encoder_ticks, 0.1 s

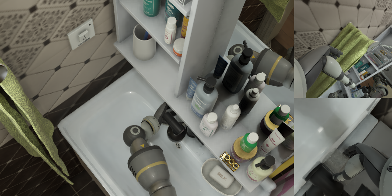R joints 36 51 -36 78 -23 -73 6, 586 -585 874, -17 -97 -18, 97 -14 -17, 59, tips 13 4 104, 17 76 105, 3 75 105, -10 77 102, -23 79 90. L joints 122 7 -32 122 54 -110 146, 380 -80 1507, 29 -94 -14, -95 -31 6, 81, tips 13 10 103, 18 -89 104, 3 -90 105, -11 -90 102, -24 -88 86. Torso joints 233. Camera 136 -340 2186, 38 -10 -92, -21 -98 2
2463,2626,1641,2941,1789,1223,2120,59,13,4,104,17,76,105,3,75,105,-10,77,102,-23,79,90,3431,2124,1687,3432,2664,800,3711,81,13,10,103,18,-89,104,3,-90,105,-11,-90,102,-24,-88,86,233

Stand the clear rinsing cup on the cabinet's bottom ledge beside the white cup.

2463,2626,1641,2941,1789,1223,2120,43,13,5,104,17,75,105,3,74,105,-10,73,102,-23,71,92,3431,2124,1688,3432,2664,800,3711,81,13,10,103,18,-89,104,3,-90,105,-11,-90,102,-24,-88,86,233
